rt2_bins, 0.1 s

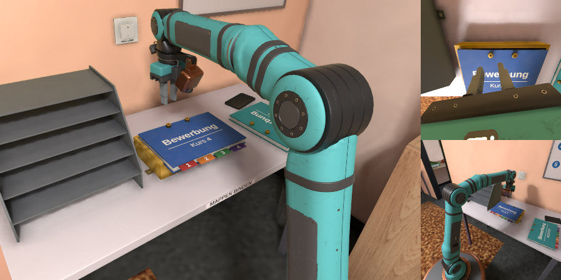R 763 -188 183, 0 0 -100, 12 -99 0, 30. Base. Camera 60 382 641, 56 -62 -56, -70 -70 8

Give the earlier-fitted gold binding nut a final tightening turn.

1 128 128 128 128 128 128 186 128 128 128
